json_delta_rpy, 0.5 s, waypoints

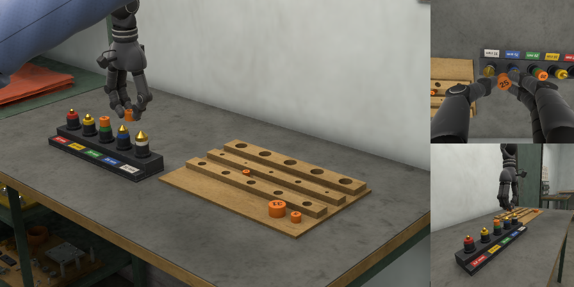R 626 -34 150, 0 4 -100, -11 99 3, 18, tips 0 -20 176, 15 19 177, -15 22 178. Camera -222 -1445 751, 57 72 -39, 78 -63 -4

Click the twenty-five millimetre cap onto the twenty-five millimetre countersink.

{"arm": {"position": {"x": -7.7, "y": 33.5, "z": -8.0}, "rotation": {"roll": 0.4, "pitch": 0.1, "yaw": 0.1}, "grip": 0.02, "thumb": {"thumb_x": 0.0, "thumb_y": 27.7, "thumb_z": -12.9}, "index": {"index_x": 0.0, "index_y": -19.9, "index_z": -7.9}, "middle": {"middle_x": 0.0, "middle_y": -25.0, "middle_z": -9.9}}}
